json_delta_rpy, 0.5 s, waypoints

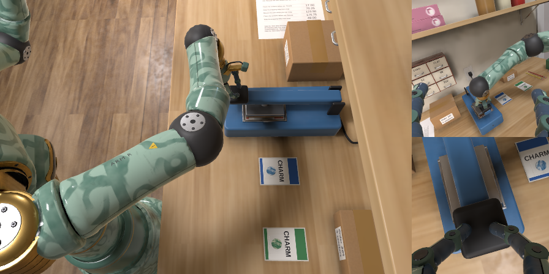R 513 -114 138, 25 -40 -88, -85 -53 0, 14, tips 0 -13 96, 0 12 96. L 365 145 428, 33 -94 -7, -90 -29 -31, 83, tips 0 50 96, 0 -49 97. Camera 187 -394 795, 25 34 -91, 72 -70 -6

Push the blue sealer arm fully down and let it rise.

{"right": {"position": {"x": -1.2, "y": 1.1, "z": -10.3}, "rotation": {"roll": 0.7, "pitch": 0.6, "yaw": -0.1}, "grip": 0.00, "thumb": {"thumb_x": 0.0, "thumb_y": 12.2, "thumb_z": -5.2}, "index": {"index_x": 0.0, "index_y": -17.7, "index_z": -8.2}}, "left": {"position": {"x": 0.4, "y": 0.3, "z": -0.1}}}
